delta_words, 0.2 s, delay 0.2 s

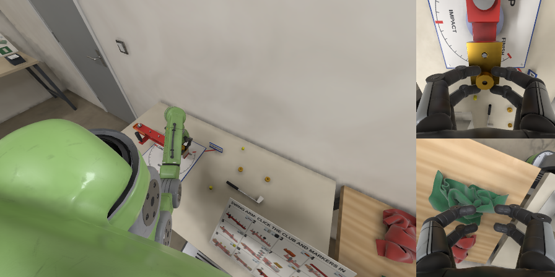R 653 674 -235, 0 100 0, -98 0 21, 28, tips 18 -22 130, 18 22 130, -18 22 130, -18 -22 130. L -142 706 469, 0 100 0, 56 0 83, 15, tips 18 16 131, 18 -15 131, -18 -15 130, -18 15 130. Base. Camera 869, 0 79 61, 100 0 0

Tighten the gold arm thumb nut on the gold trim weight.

R right 0 open 1t500500500i500501500m500500500r500500500 L near 1 ccw 6 close 1t501499500i500500500m500500501r500500500 B500500500
